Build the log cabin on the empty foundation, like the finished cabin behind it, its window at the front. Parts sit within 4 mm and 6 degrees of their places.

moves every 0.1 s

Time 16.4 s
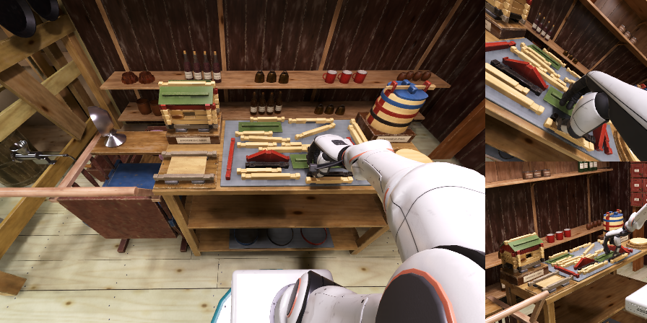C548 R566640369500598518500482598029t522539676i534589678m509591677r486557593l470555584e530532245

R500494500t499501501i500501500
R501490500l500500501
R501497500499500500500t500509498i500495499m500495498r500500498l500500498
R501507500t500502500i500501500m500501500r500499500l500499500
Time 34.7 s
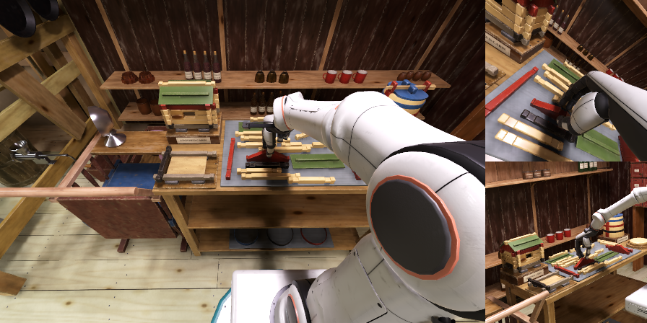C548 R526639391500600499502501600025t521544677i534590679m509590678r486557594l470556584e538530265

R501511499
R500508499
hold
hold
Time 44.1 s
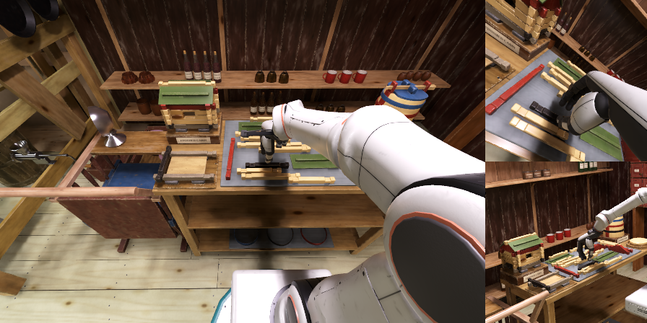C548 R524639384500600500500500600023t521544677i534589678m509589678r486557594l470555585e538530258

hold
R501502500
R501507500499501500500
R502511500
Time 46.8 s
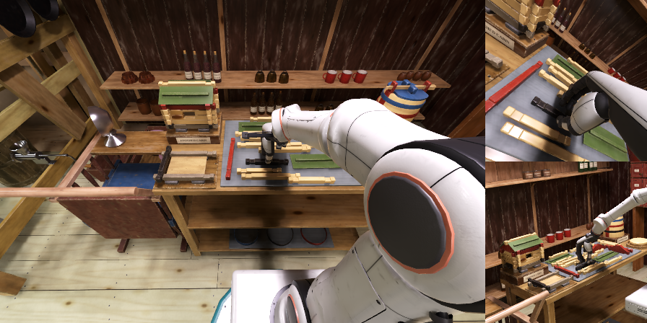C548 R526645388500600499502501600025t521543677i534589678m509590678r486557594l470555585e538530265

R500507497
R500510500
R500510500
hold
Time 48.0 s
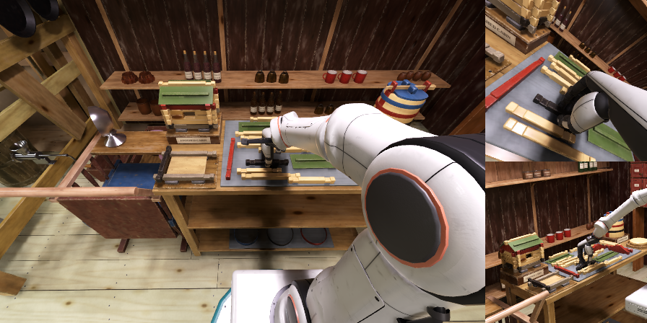C548 R526649387500600499503501600015t521546677i534581679m509582679r486557594l470555585e538530267

Rt502520494i498493497m499494496r500500496l501500496
Rt502520494i498491497m499492496r500500496l501501496
Rr500500496l501501496
Ri498490496m500491496r500500496
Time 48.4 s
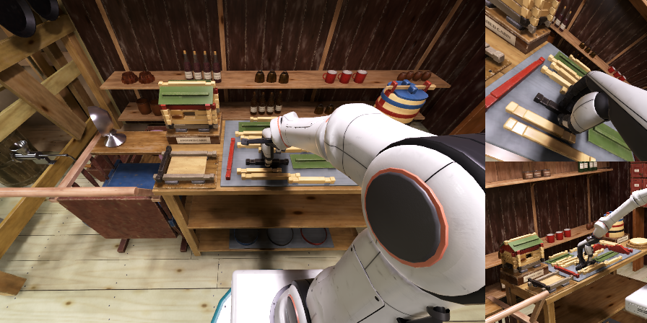C548 R526649387500600499503501600013t521549676i534583678m509583678r486557589l470556580e538530267

Rr500501496l501501497
Rr500501496l500501497
hold
Rr500501496l500501497
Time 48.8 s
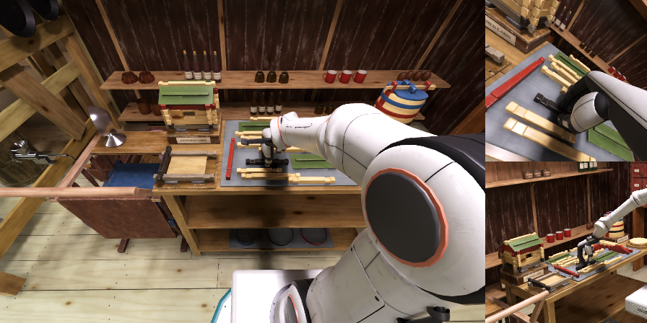C548 R526649387500600499503501600013t521549676i533582678m510583678r486558584l470558576e538530267

hold
R501494500r499501497l500501497
R501484500
R494477499499502500500r499502498
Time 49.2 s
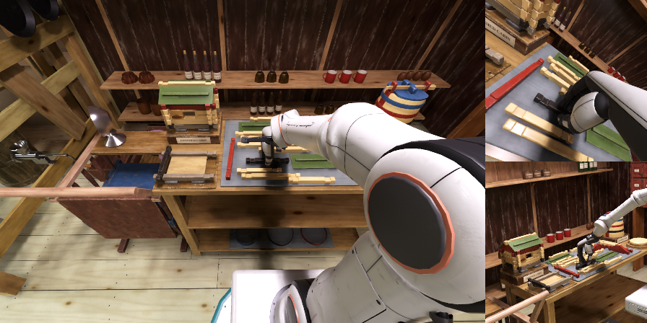C548 R526648387500600499503501600013t521549676i533582678m510583678r486559581l469559573e538530265

R480478497499506500500
R471483496500511500500
R471490496500515500500
R475496496499517500500
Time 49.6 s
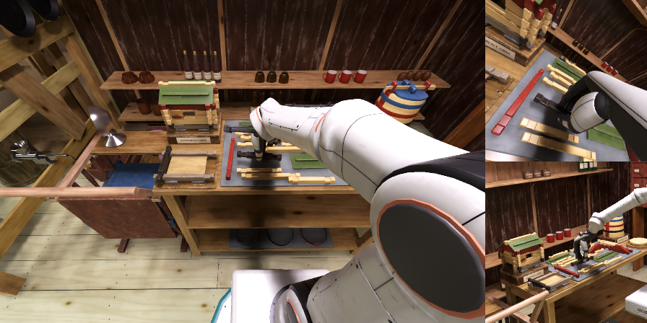C548 R516639386500600499518501598013t521549676i533582678m510583678r486560579l469559572e538530263

R479498498500518500500
R482498498500518500500
R483498498500518500500
R483498497499518500500
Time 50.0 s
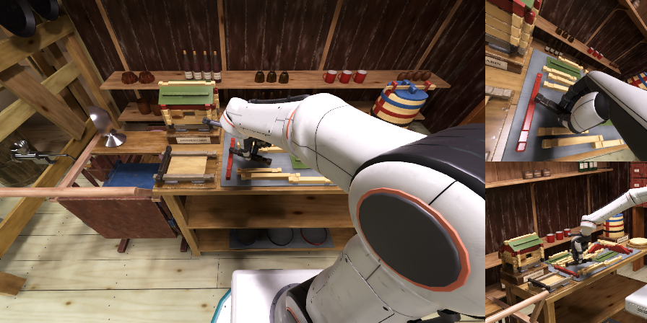C548 R507638385500600500544500590013t521549676i533582678m510583678r486560579l469559572e535530268

R482498497499518500500
R482499498499517500500
R482499498499518500500
R483498497499518500500
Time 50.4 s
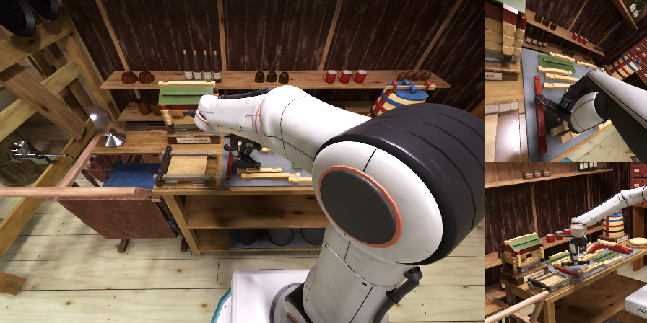C548 R499638384500600499567500574013t521549676i533582678m510583678r486560579l469559572e529532275

R482498497499518500500
R483499498499517500500
R483499498499517500500
R483498497499518500500
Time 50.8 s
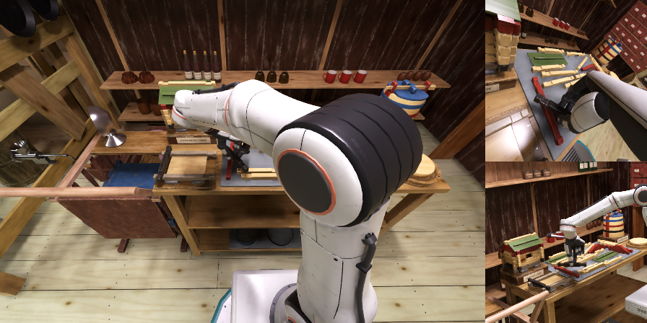C548 R493637383501600499583500556013t521549676i533582678m510583678r486560579l469559572e522535283

R484498497499518500500
R483498498499517500500
R483498498499517500500
R483498497499517500500
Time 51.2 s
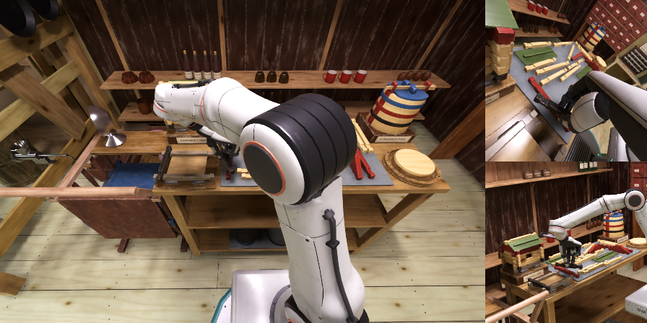C548 R484636383501600499596499528013t521549676i533582678m510583678r486560579l469559572e513540292

R481498497500518500500
R478499497500517501500
R472499496499515501500
R474502496499511500500
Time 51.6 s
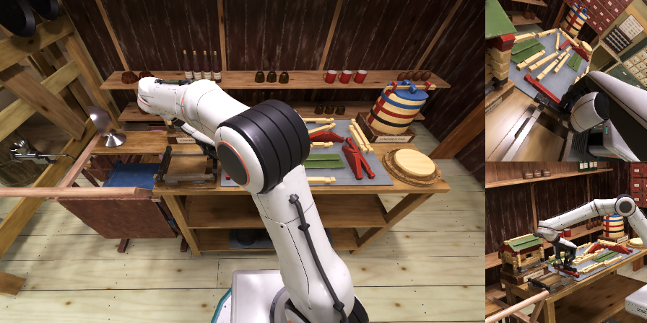C548 R473635381501600499600499503013t521549676i533582678m510583678r486560579l469559572e505547299

R480507497
R489508498500501501500
R496503499
hold
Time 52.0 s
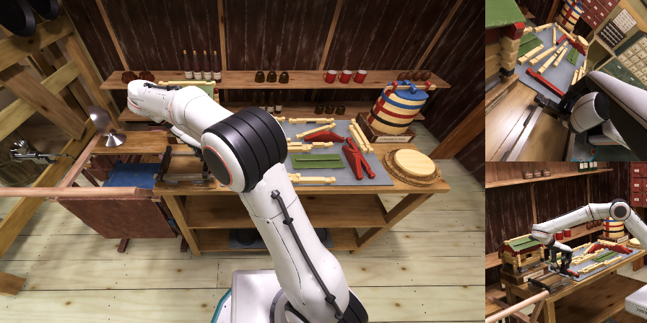C548 R467638381501600499600499497013t521549676i533582678m510583678r486560579l469559572e501551302

hold
hold
hold
R503501498500499500500
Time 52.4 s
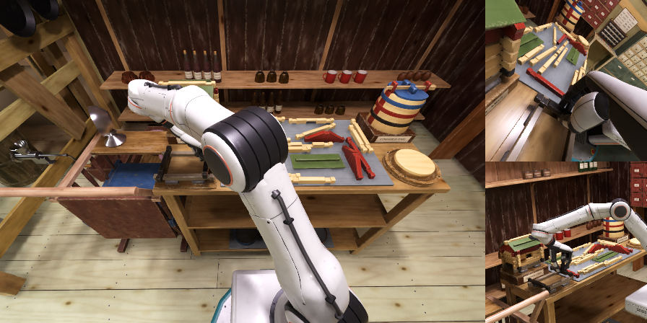C548 R467638381501600499600499498013t521549676i533582678m510583678r486560579l469559572e501550302

R504504497
R503506498
R501507499
R501508499i499491497r500501500
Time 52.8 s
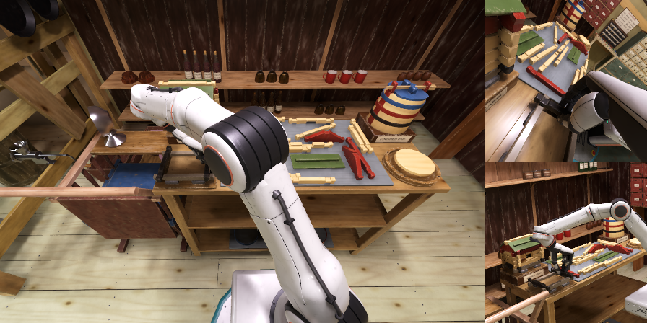C548 R468641380501600499600499499013t521549676i533582678m510583678r486560579l469559572e501550302

R501507499
hold
hold
hold
R501499499500499500500t501514496i499493498m499493498
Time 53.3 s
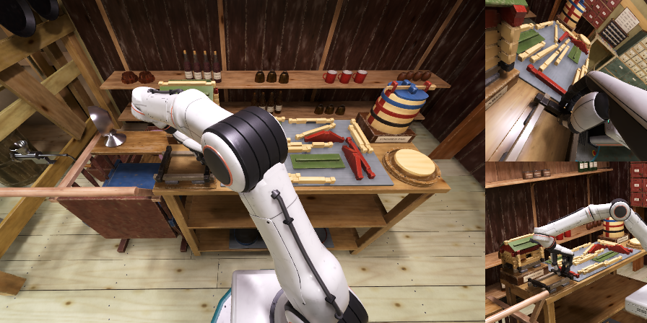C548 R468643380501600499600499499013t521549676i534582678m510583678r486561580l469559572e501551302

Rt500505499i500498499m500498499
Rt500499500i500501500m500501500
Rt500499500
Rt500498500i500502500m500502500
Rt500498500i500502500m500502500
